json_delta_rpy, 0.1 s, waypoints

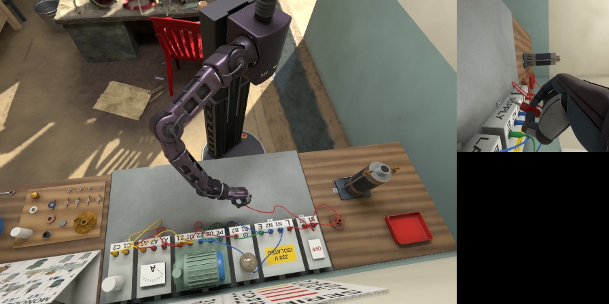R 410 -375 123, 71 -3 -70, 25 94 22, 2, tips 14 27 90, 16 45 92, 6 38 52, -8 36 47, -18 35 43. Base. Camera 501 -601 1026, -31 33 -89, 68 73 3

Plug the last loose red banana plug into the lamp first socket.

{"arm": {"position": {"x": 61.0, "y": -53.3, "z": 2.8}, "rotation": {"roll": -10.1, "pitch": -14.1, "yaw": -22.5}, "grip": 0.00, "thumb": {"thumb_x": 2.2, "thumb_y": 20.0, "thumb_z": -14.0}, "index": {"index_x": 6.1, "index_y": -23.5, "index_z": -23.2}, "middle": {"middle_x": 0.0, "middle_y": -0.7, "middle_z": -0.3}, "ring": {"ring_x": -0.4, "ring_y": -1.1, "ring_z": 0.2}, "little": {"little_x": 0.6, "little_y": -0.7, "little_z": 0.0}}, "base": {"forward": -0.2, "left": -0.3, "turn_left": 0.0}}
